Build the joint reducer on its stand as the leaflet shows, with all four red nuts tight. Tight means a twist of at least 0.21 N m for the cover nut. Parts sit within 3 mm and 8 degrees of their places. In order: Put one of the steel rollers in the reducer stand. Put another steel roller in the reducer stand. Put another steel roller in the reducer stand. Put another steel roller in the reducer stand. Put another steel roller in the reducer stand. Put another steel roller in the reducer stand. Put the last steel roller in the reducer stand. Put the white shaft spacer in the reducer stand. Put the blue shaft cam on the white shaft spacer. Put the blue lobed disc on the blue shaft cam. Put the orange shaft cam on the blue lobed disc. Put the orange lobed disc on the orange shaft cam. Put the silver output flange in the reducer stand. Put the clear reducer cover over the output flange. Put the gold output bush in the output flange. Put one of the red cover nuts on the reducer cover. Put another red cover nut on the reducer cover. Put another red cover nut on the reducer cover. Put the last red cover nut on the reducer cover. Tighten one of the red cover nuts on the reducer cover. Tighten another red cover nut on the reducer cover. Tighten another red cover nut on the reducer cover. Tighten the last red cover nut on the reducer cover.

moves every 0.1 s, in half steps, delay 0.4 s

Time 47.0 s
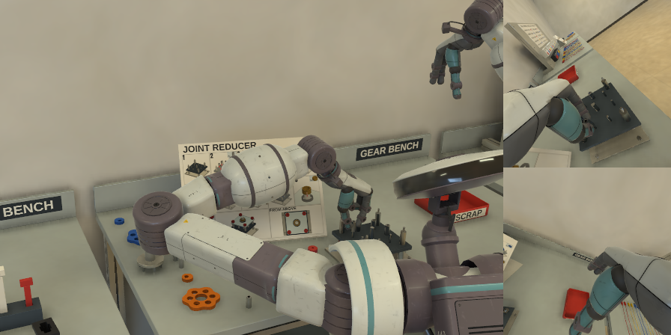C523 R635625695500600501486499599119t521487652i530630654m506630655e715650639 L572713655503600503412504453000t521456653i524426654m509445582e448682592

L500524496510500498500m500500498
L500518496507500499500t501493498i501506498m500500499
L499510497504498500500t500498499i500502499m500500501
L500504500t500501500i500500499m500500501
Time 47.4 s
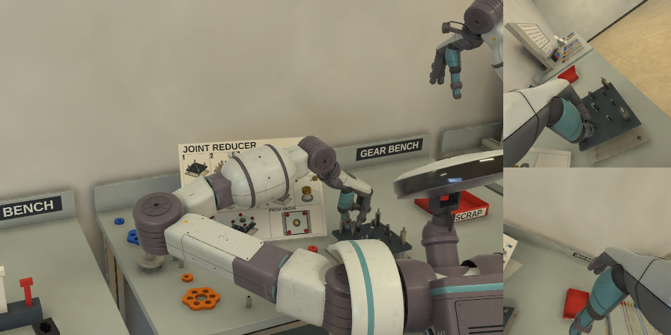C523 R635625695500600501486499599119t521487652i530630654m506630655e715651639 L573714655503600505412505453000t521455653i524426654m509444581e448683591

L500500500i500499500
L500498500500502500500t500501500
L500494500t500501500i500499500
L500490500t500504500i500498500
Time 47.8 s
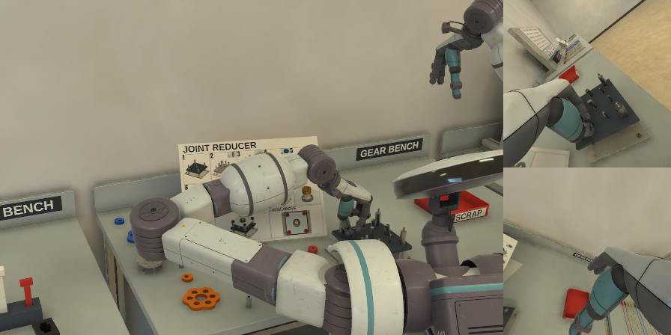C523 R635625695500600501486499599119t521487652i530630654m506630655e715650639 L572717655503600509412507453000t521455653i524425655m509444580e447684590

L498474499t500508500i499494500m500500502
L494458499m500499505e496476494
L471446495500498500500m500501508
L442446492498496499500i500499500m500500505
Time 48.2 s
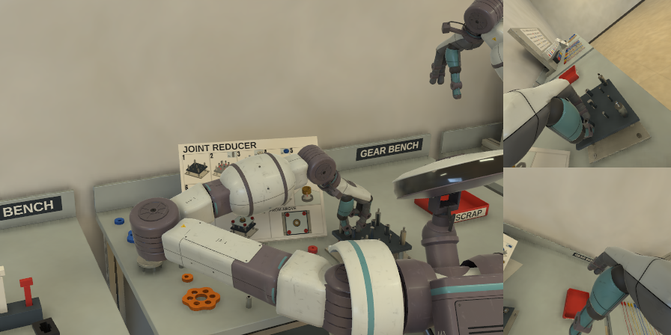C523 R635625695501600501486499599119t521487652i530630654m506630655e715650639 L572716655503600509412507454004t521458653i524424654m509444580e447684590

L407460486498494499500
L384478484498492499500m500500503
L374494481497490501500m499500503e452510388
L372502480497490501500e461508388
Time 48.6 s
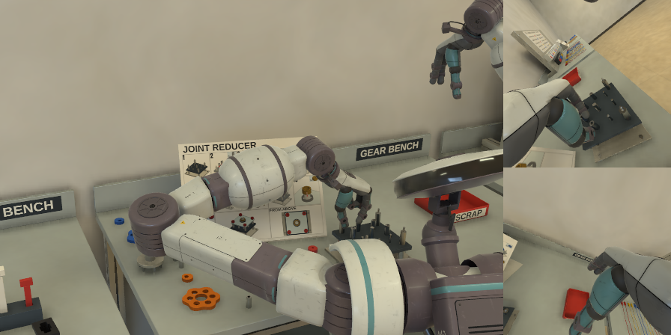C523 R636625695500600501486499599119t521487652i530630654m506630655e715650639 L569708654503600509412507453013t521464653i523418655m509445587e444680585

L372504480497488501500m500500502e466512386
L371506482496488500500e475512395
L371506482496488500500e482510400
L374508481497488501500m500501501e486508404
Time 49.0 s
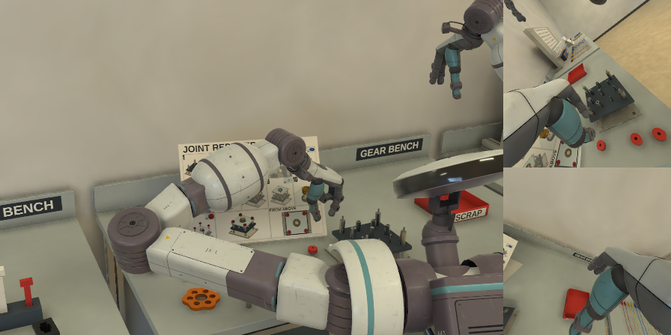C523 R635625695500600501486499599119t521487652i530630654m506630655e715651639 L542704650503600508416507447013t521465653i523418655m508445590e435682563

L374506481497488501500e491506409
L374504481497488501500
L372506480497488501500
L372508480496488503500
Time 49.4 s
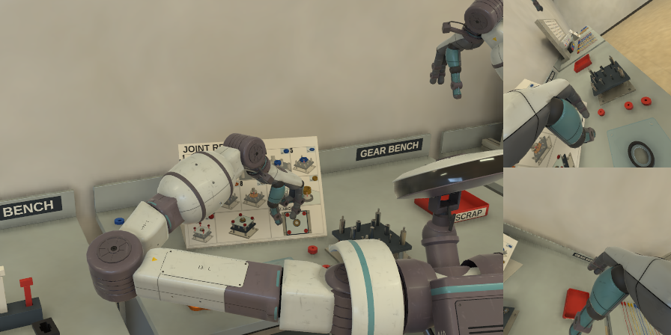C523 R635625695500600501486499599119t521487652i530630654m506630655e715651639 L519705647504600507420507441013t521465653i523418655m509445592e430685541

L373506483497488501500
L374506481496490500500
L374514481497490501500
L380524482497490501500
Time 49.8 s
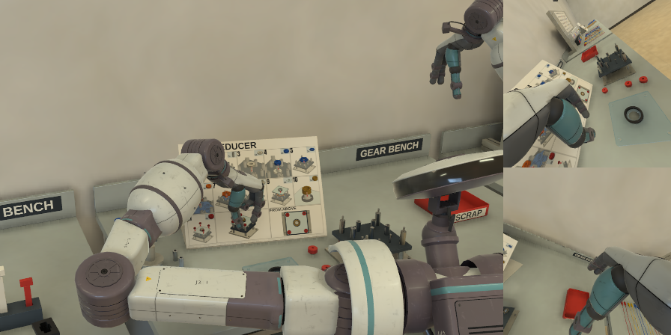C523 R635625695500600501486499599119t521487652i530630654m506630655e715651639 L492706643503600506425506434012t521465653i523418655m509446593e430686524

L398540486497492501500
L421554488497494501500
L454560493499496502500
L481554498e501506485
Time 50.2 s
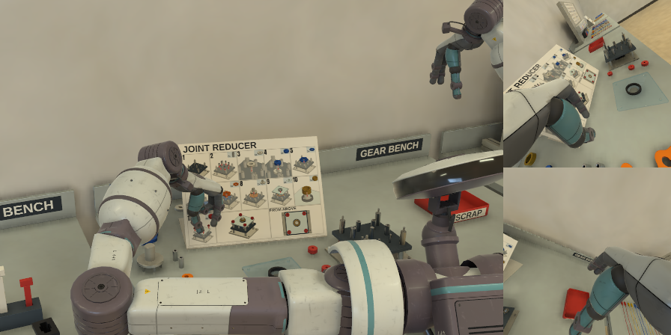C523 R635625695500600501486499599119t521487652i530630654m506630655e715651639 L466708639504600504430506428012t521465653i523418655m509446593e431686513

L497534501e500506496
Le500504500
hold
hold
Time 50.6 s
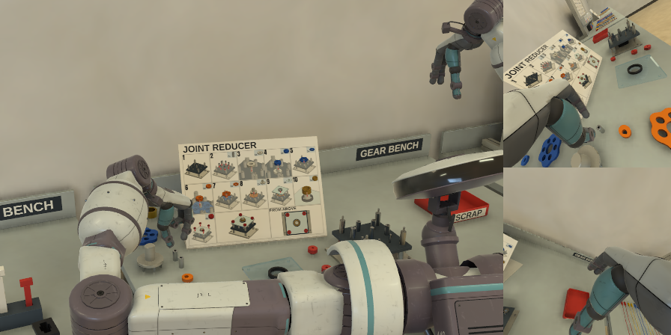C523 R635625695500600501486499599119t521487652i530630654m506630655e715651639 L452719637504600503433505426012t521465653i523418655m509446593e431687508

hold
L508512502
L516526503
L518538504
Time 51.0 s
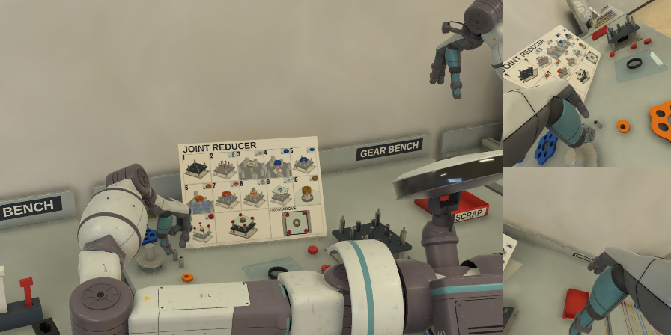C523 R635625695500600501486499599119t521487652i530630654m506630655e715651639 L452722637503600503433505426012t521465653i523418655m509446593e431687508

L514542503t500499500
L508536502t500495500i500504500
L502528501500498500500
Lt500496500i500504500
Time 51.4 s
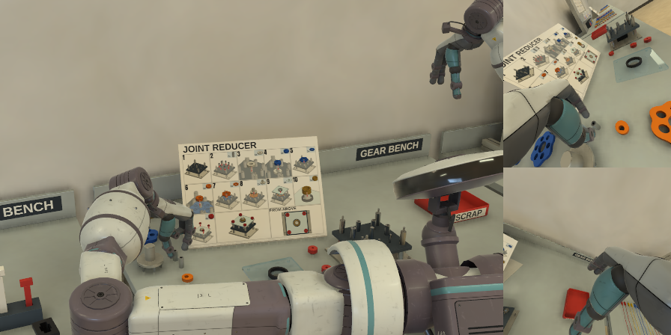C523 R635625695500600501486499599119t521487652i530630654m506630655e715651639 L455726638503600503433505426012t521465653i523418655m509446593e431687508

L498506499500498500500t500496500i500504500
Lt500496500i500504500
L500500500500502500500t500496500i501504500
Lt500496500i501504500
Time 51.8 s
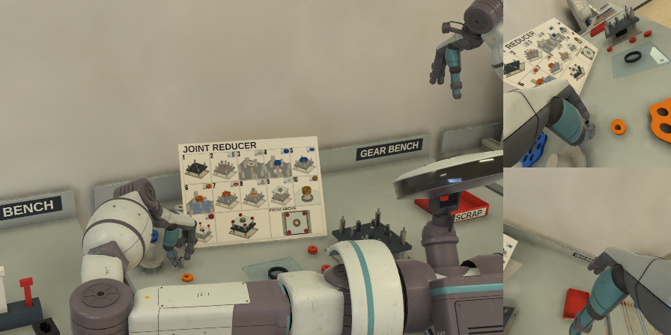C523 R635625695501600501486499599119t521487652i530630654m506630655e715651639 L456732638503600503434504425006t521460653i523422655m509446592e431687508

Lt500499499i500501499
Lt500495498i500505498m500500498
Lm500501496
hold
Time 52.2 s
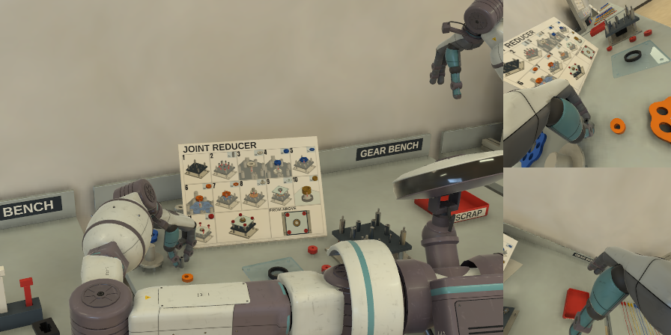C523 R635625695500600501486499599119t521487652i530630654m506630655e715651639 L456732638503600503433505426001t521457654i524425655m509446592e431687508

Lm500500496
Lm500500496
Lm500500496
Lt501496499m500500496
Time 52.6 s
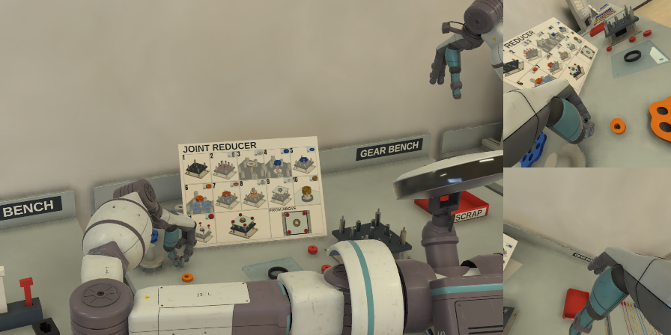C523 R635625695500600501486499599119t521487652i530630654m506630655e715651639 L456732638503600503433505426000t521456653i524426654m509447589e431687508

L501498498
L501484498m500499497
L500466500
L506440501
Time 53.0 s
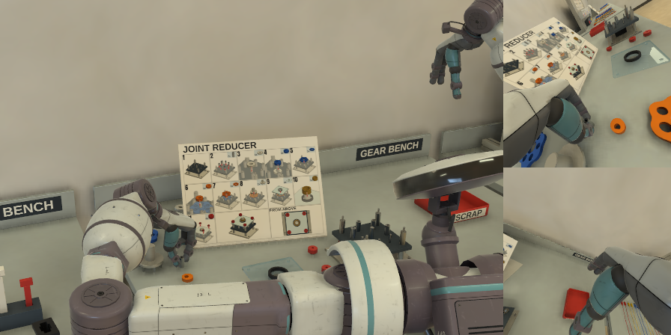C523 R635625695500600501486499599119t521487652i530630654m506630655e715651639 L456732638503600503433505426000t522456653i524426654m509446584e431687508

L519420502500502500500
L547414505500506500500
L579418507499508502500
L607438509499508502500
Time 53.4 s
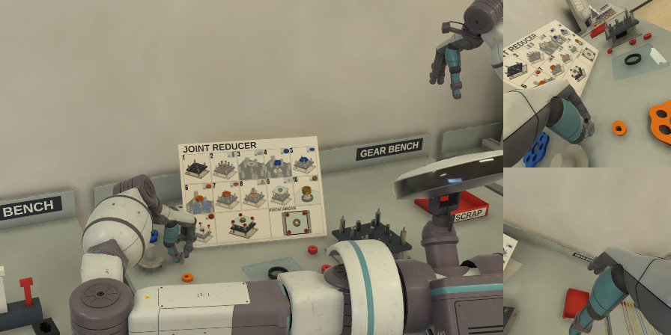C523 R635625695501600501486499599119t521487652i530630654m506630655e715651639 L456726638503600503433505426000t522456653i524426654m509445581e431687508

L621462512500508500500
L630480512499508497500
L633488511498508499500
L633490511500510500500e497494565
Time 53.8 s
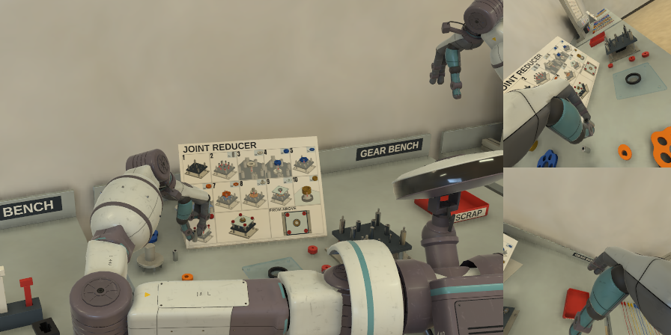C523 R635625695501600501486499599119t521487652i530630654m506630655e715651639 L470710639502600503430504429000t522456653i524426654m509445581e430686515

Re504496495 L633490511501510498500e501490572
L633490511501510498500e503488581
L633492511501510498500e508490593
L632490513501512498500e512490599
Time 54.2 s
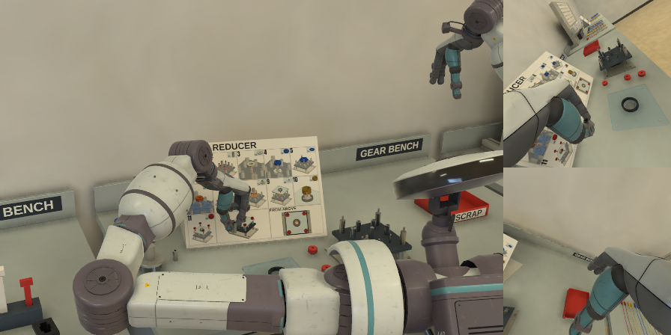C523 R635625695501600501486499599119t521487652i530630654m506630655e715650639 L497706641502600503426503433000t522456653i524426654m509445581e430686528

L632490513501512498500e517486604
L633490511501510498500e526486612
L633488511501510498500e533482616
L633490509500510500500e540478619
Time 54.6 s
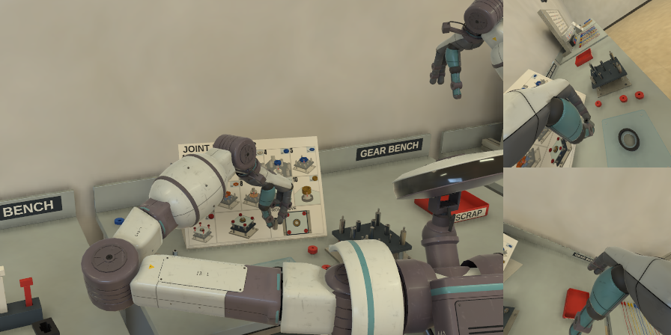C523 R635625695501600501486499599119t521487652i530630654m506630655e715650639 L524704643502600503421503439000t522456653i524426654m509445581e431684546

L633490511500510500500e550476622
L633490511501508498500e556478618
L633492511501508498500e564474615
L631496510501508498500e569472609
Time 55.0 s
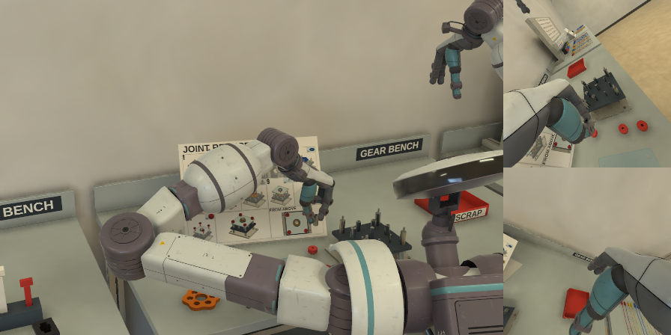C523 R635625695501600501486499599119t521487652i530630654m506630655e715650639 L552702645502600502417503445000t522456653i524426654m509445581e438680571

Re498504504 L626504510501508498500e575476607
L607518508501506498500
L583536507501504498500
L547540505
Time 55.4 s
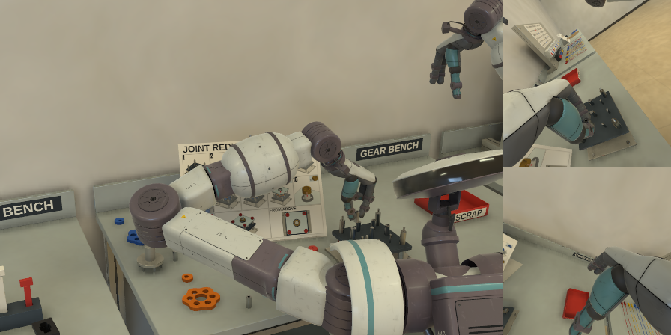C523 R635625695501600501486499599119t521487652i530630654m506630655e716650639 L579701647502600502414502450000t522456653i524426654m509445581e451674596

L517538502
L500524500
L497510501
L499504502
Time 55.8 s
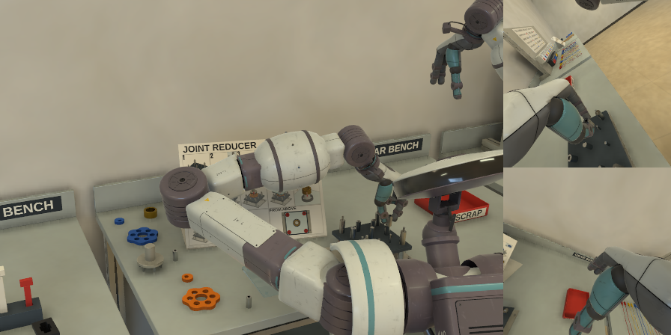C523 R636625695500600501486499599119t521487652i530630654m506630655e715650639 L597707649502600502412502453000t522456653i524426654m509445581e463674610

hold
hold
hold
hold
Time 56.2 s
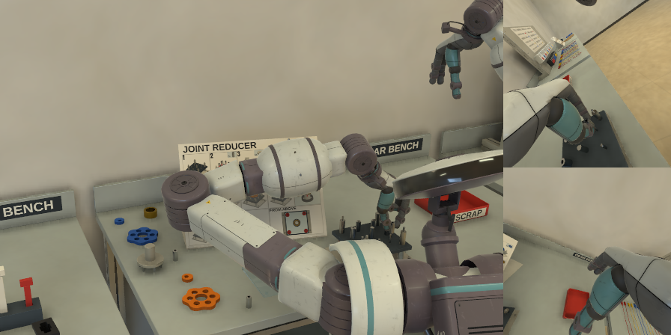C523 R635625695501600501486499599119t521487652i530630654m506630655e715650639 L597710649503600502412503452000t522456653i524426654m509445581e463676610

L497502501498500499500t499496499m500499499
L495504502
L496504503498500499500
L499504502
L500506500
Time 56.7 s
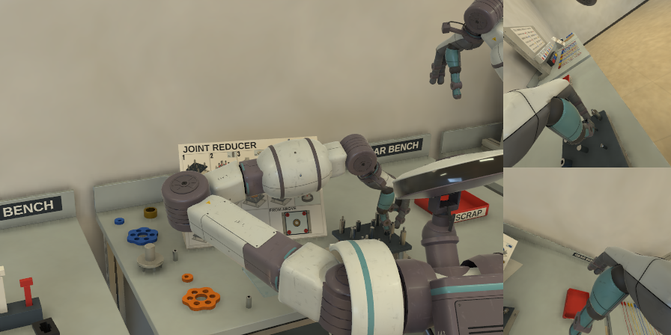C523 R635625695500600501486499599119t521487652i530630654m506630655e715650639 L597710649503600502412503452000t522456653i524426654m509445581e463676610

L500506500
L500506500
L500506500
L500506500
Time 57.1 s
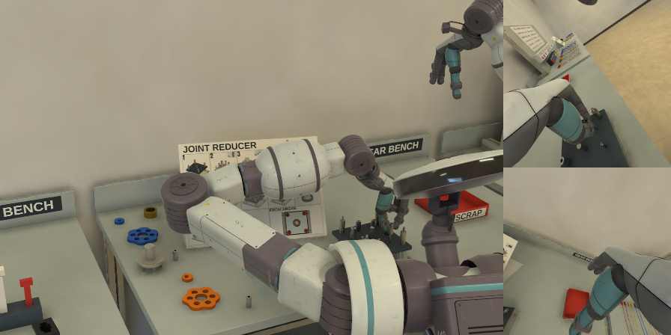C523 R635625695500600501486499599119t521487652i530630654m506630655e715650639 L597711649503600501412503452001t521456653i524426654m509444581e462677610

L500504500
L500504500
hold
hold
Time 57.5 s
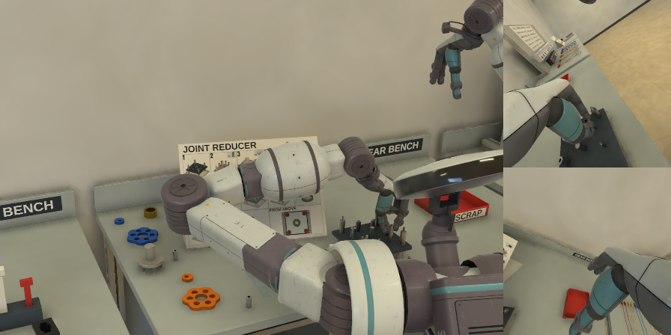C523 R635625695500600501486499599119t521487652i530630654m506630655e715650639 L597712649503600501412503452001t521456653i524426654m509444581e462678610

hold
L501510498502500501500t501493498i501507498e496500498
L500520496504500500500t501492498m500500499e494504495
L500524496506500501500e494506495
L499520497504500500500t501494499i501505499e495508496
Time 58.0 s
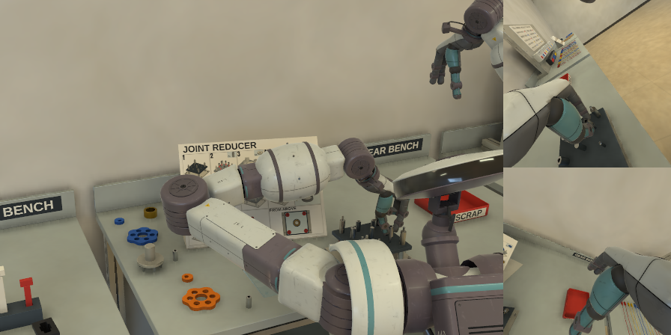C523 R635625695500600501486499599119t521487652i530630654m506630655e715650639 L597713649503600501412503452001t521456653i524426654m509444581e462678610

L499512497t500499500i500502500
L499504497502498501500t500501500i500500499m500500501
Lt500502500i500500499
L500498500500502500500
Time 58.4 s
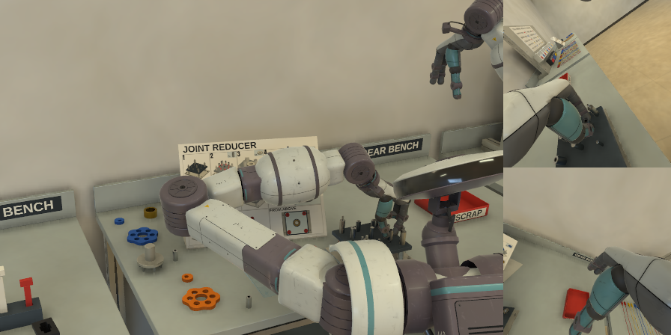C523 R635625695500600501486499599119t521487652i530630654m506630655e715650639 L597716649503600504412505453000t521455653i524426654m509444580e461679609

L500494500t500502500i500499500
L500490500t500503500i500497500
L500474500t500507500i499494500m500500502
L496458498i499494500
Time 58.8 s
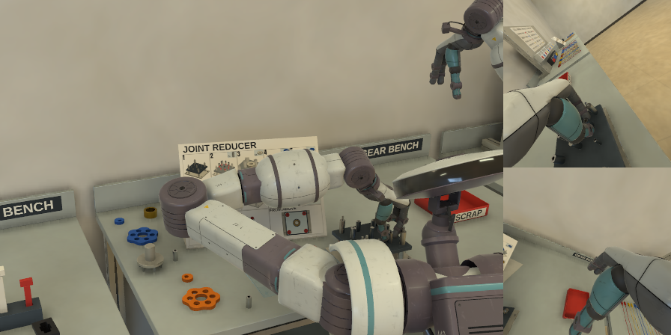C523 R635625695500600501486499599119t521487652i530630654m506630655e715650639 L597717649503600505412505452002t521457653i524424654m509444581e461680609

L481440489t500505500i499497500m500503506
L462434477500502500500m500501505e471472464
L432442462500504500500m500500503e447482434
L405460448498504499500m500500503e432498407
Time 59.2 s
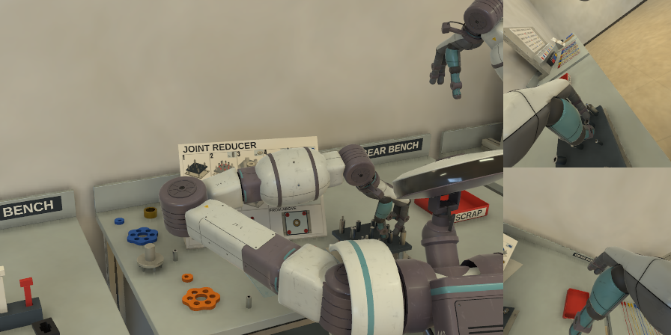C523 R635625695501600501486499599119t521487652i530630654m506630655e715650639 L597714649503600505412505453009t521462653i523420654m509444582e461677609

L391480441498504499500m500500503e419512383
L387494439498506499500e423522374
L387504436497506501500m500500503e429528366
L388504437497506501500e440528362
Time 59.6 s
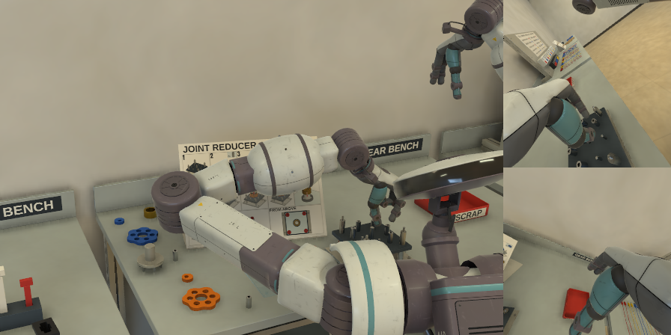C523 R636625695500600501486499599119t521487652i530630654m506630655e715651639 L587702643503600505411505454013t521465653i523418654m509446587e452674596

L387502439497506501500m499500503e452520357
L386506436495506502500e457520350
L386504436496506500500
L387504439497506501500
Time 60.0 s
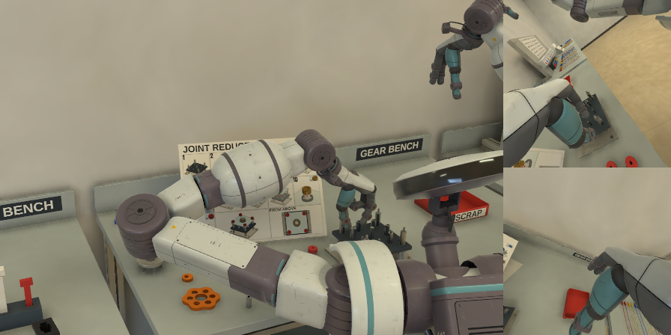C523 R635625695500600501486499599119t521487652i530630654m506630655e715650639 L564700630504600505410506458013t521465653i523418654m509446591e437679568

L387502439497506501500
L386504438496506503500
L386506436496506503500
L388510437496506503500
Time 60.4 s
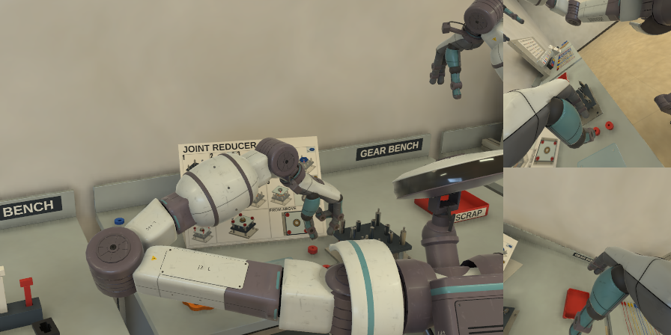C523 R635625695500600501486499599119t521487652i530630654m506630655e715650639 L541701617505600504408506461013t521465653i523418654m508446593e430684536

L391524441e524514376
L400542445496504500500
L424566459497504501500
L450580474496504503500
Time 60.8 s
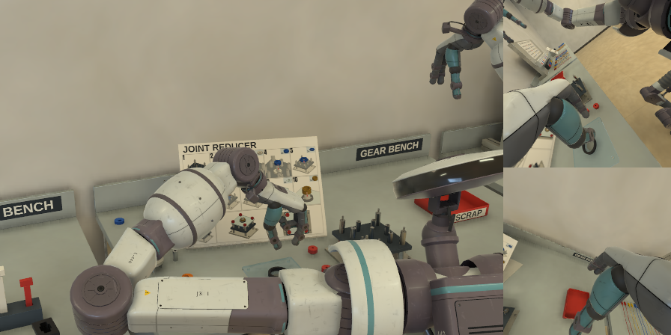C523 R635625695500600501486499599119t521487652i530630654m506630655e715650639 L518702604505600504406505465013t521465653i523418654m508446593e432686506

L477578489
L491560496e507500481
L498534499e503504495
hold
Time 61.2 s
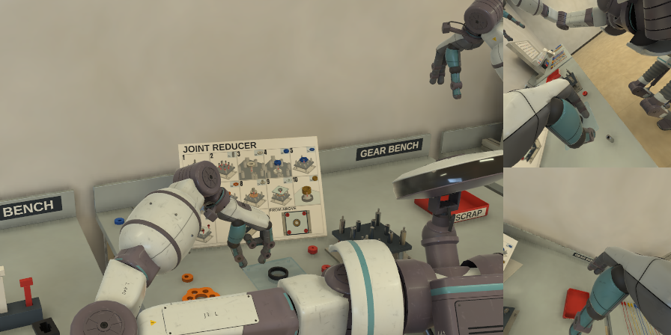C523 R635625695500600501486499599119t521487652i530630654m506630655e715650639 L500712594505600503405506468013t521465653i523418654m508446593e438687486

hold
hold
hold
L507514499
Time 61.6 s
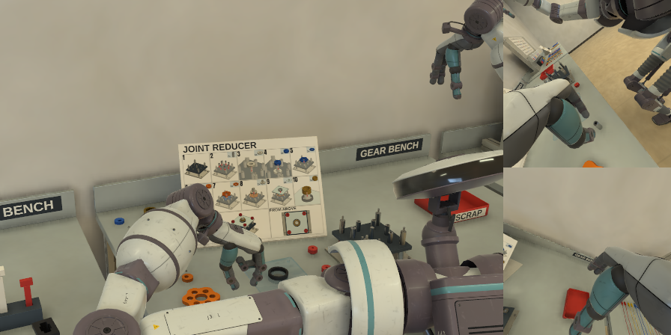C523 R635625695500600501486499599119t521487652i530630654m506630655e715650639 L498722593504600501405504469013t521465653i523418654m508446593e438688483

L512528497
L515538496
L512540497t500499500i500499500
L505536498t500496500i500503500
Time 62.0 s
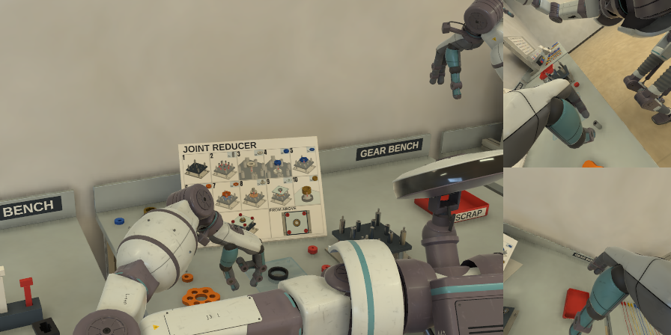C523 R635625695501600501486499599119t521487652i530630654m506630655e715650639 L499723593504600501405504469013t521465653i523418654m508446593e438687483

L501526498
L501514498t500496500
L500504500500498500500t500497500i500503500
L500500500t500497500
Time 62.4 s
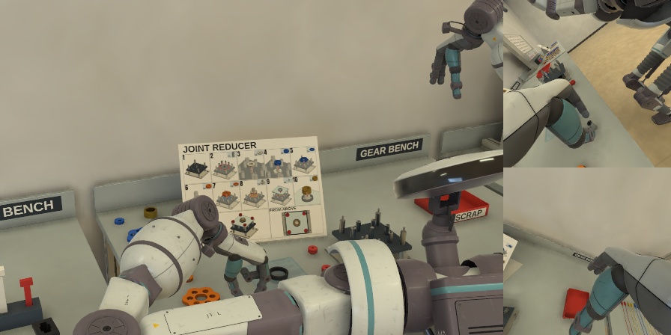C523 R635625695500600501486499599119t521487652i530630654m506630655e715650639 L501731593504600501405504469010t521463653i523419654m508446593e439687482

L500500500500502500500t500497500i500503500
Lt500497500i500503500
Lt500497500i500503500
Lt500497500i500503500
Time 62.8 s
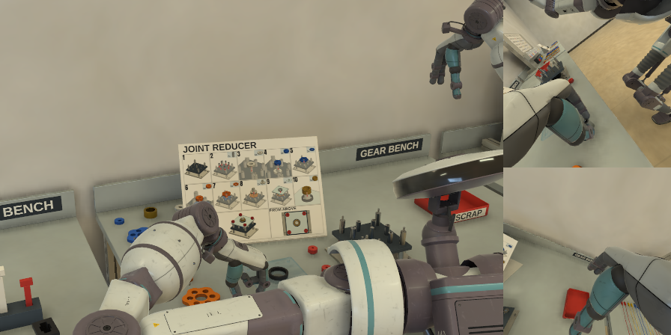C523 R635625695500600501486499599119t521487652i530630654m506630655e715650639 L501732593504600501405504468004t521459653i523422654m508446593e439686482

Lt500499500i500504500
Lt500498499i500502499m500500499
Lt501495498i501504498m501500496
hold
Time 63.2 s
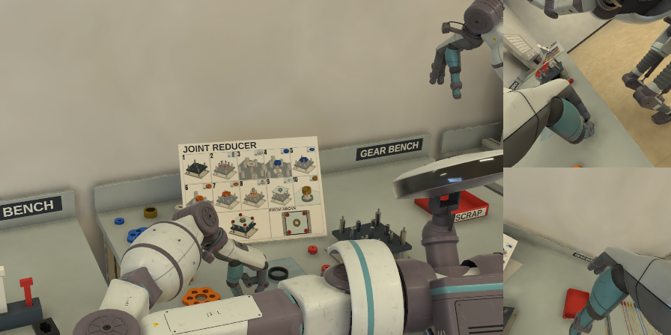C523 R635625695501600501486499599119t521487652i530630654m506630655e715650639 L501733593504600501405504469001t521456653i524425655m508446593e439686482

Lm500500496
Lt500496499i500504499m500500496
L500498500m500500496
L500482500m500500496
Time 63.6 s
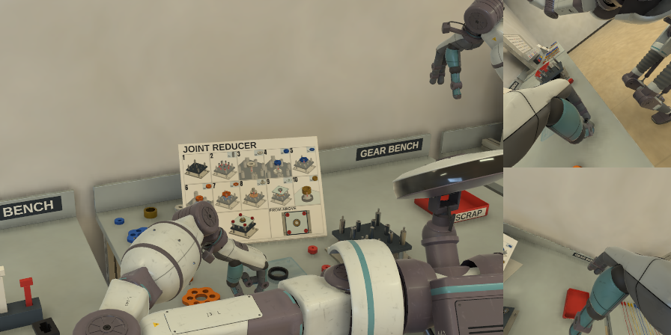C523 R635625695500600501486499599119t521487652i530630654m506630655e715650639 L501733593504600501405504469000t522455652i524426654m509446590e439686482

L502462501e496510503
L506438505m500500497
L516418512
L543410530500500500500m500499498
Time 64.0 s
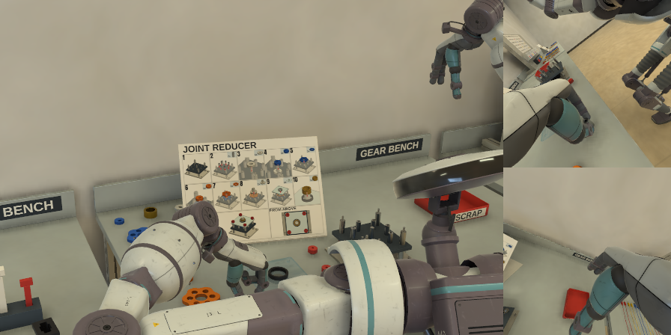C523 R635625695501600501486499599119t521487652i530630654m506630655e715650639 L501731593504600501405504469000t522455652i524426654m509446585e439686482

L569414549
L593436565
L606460574
L615478580
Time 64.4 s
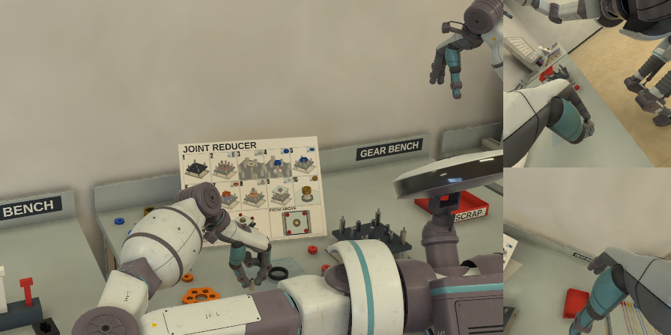C523 R635625694501600501486499599119t521487652i530630654m506630655e715650639 L505716595504600502405504469000t522455652i524426654m509445582e436687490

L616482581
L617484579e506486676
L615484578e522478671
L615484578e533476665
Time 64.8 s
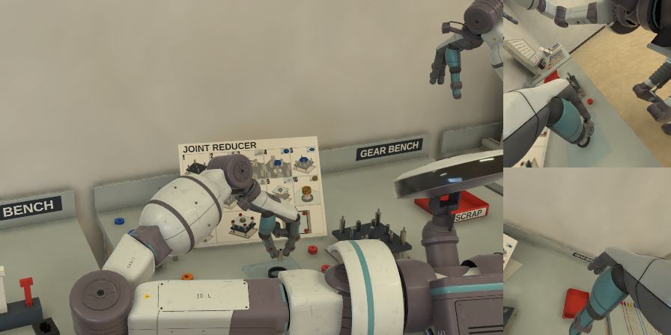C523 R635625695501600501486499599119t521487652i530630654m506630655e715650639 L525706609503600501405503469000t522455652i524426654m509445581e430685522

L615486578e545476660
L615490578503500499500
L614496577
L599514566e560488616
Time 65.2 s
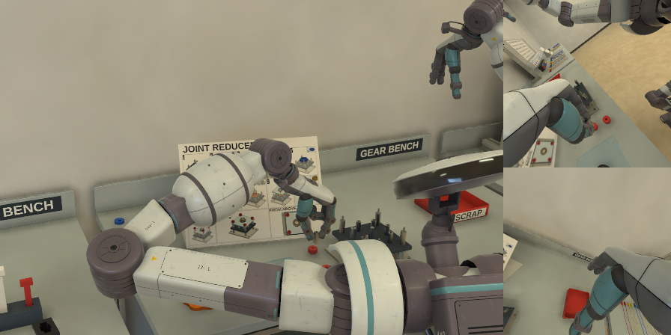C523 R635625695501600501486499599119t521487652i530630654m506630655e715650639 L549702625503600501405503469000t522455652i524426654m509445581e433682558

L578532554
L547540532
L520540514
L503526504
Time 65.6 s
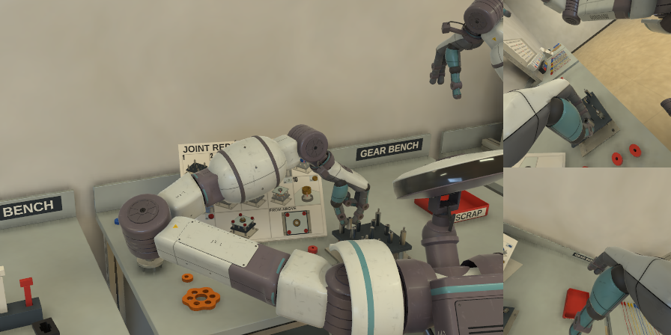C523 R635625695501600501486499599119t521487652i530630654m506630655e715650639 L571702641502600501405503469000t522455652i524426654m509445581e446678587

L500512500
L500504500
L502504501
hold
